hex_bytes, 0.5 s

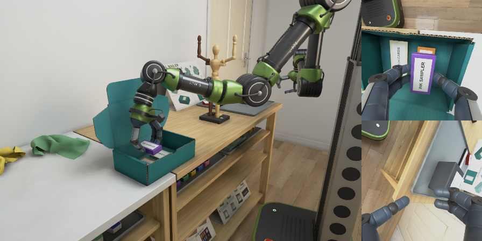R 641 337 1558, -60 79 13, -80 -60 2, 42, tips 0 -30 129, 12 29 131, -12 29 130. L -111 345 755, 10 99 12, -62 16 -77, 36, tips 0 27 145, 12 -26 146, -12 -26 146. Base. Camera 436, 0 32 95, 100 1 0

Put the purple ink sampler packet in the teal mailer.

7FB7FD801800800800ABA8008008008008008008008008007F1833A297207F57F8D49800800800800800800800800800800800800
